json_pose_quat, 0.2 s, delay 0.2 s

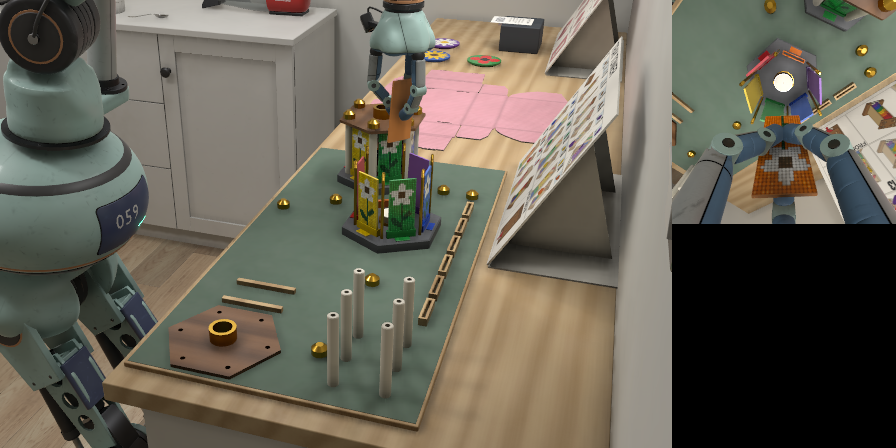R 494 120 220, 2 -3 -100, 93 36 1, 1, tips 0 -8 146, 6 2 146, -9 5 147. Base. Camera 767 -1017 634, -28 84 -46, 95 32 0
{"arm": {"position": [0.494, 0.120, 0.220], "rotation": [0.015, 0.565, 0.825, -0.006], "gripper": 0.001, "thumb": [0.000, -0.008, 0.146], "index": [0.006, 0.002, 0.146], "middle": [-0.009, 0.005, 0.147]}, "base": [0.000, 0.000, 0.000]}

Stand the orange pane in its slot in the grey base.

{"arm": {"position": [0.461, 0.170, 0.176], "rotation": [0.021, 0.679, 0.734, -0.008], "gripper": 0.000, "thumb": [0.000, 0.000, 0.142], "index": [-0.005, -0.002, 0.140], "middle": [0.003, -0.003, 0.139]}}
